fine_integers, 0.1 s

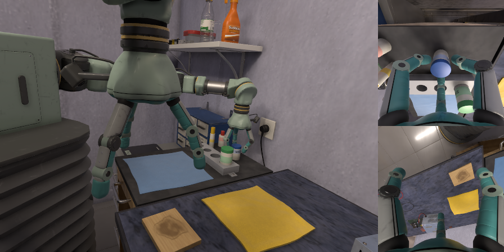R 453 7 387, 0 0 -100, 0 100 0, 142, tips 0 -82 147, 71 41 147, -71 41 147. L 475 619 199, -1 0 -100, 99 -13 -1, 47, tips 0 32 146, 27 -15 146, -27 -15 146. Base. Camera 626 -238 529, -38 88 -28, 91 41 7
45304,696,38659,-43,-31383,13,14210,0,-8182,14668,7075,4072,14674,-7073,4073,14675,47489,61920,19865,-23624,-20636,60,4671,0,3204,14608,2650,-1544,14561,-2731,-1540,14575,0,0,0

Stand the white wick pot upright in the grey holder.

45303,680,38659,-45,-31395,-5,14210,0,-8180,14669,7073,4070,14675,-7073,4070,14675,47480,61925,19869,-23627,-20638,53,5235,0,3447,14667,2965,-1747,14639,-2958,-1664,14636,-7,0,-3
